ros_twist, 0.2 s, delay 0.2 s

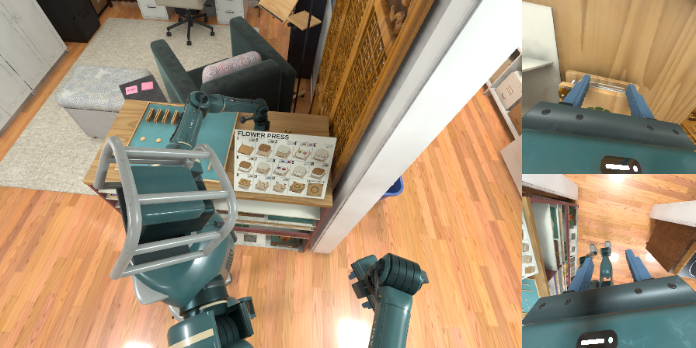R 420 -245 1243, 0 0 -100, -1 -100 0, 58. L 440 557 910, 0 -1 -100, 48 88 0, 65. Base. Camera 145 -247 1952, 18 49 -85, 94 -33 1

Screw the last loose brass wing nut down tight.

right_twist: {linear: {x: 0.000, y: 0.000, z: 0.000}, angular: {x: 0.00, y: 0.00, z: 0.00}}
right_gripper: {position: 0.058}
left_twist: {linear: {x: 0.000, y: 0.000, z: 0.000}, angular: {x: 0.00, y: 0.00, z: 0.00}}
left_gripper: {position: 0.065}
cmd_vel: {linear: {x: 0.036, y: -0.024}, angular: {z: 0.02}}
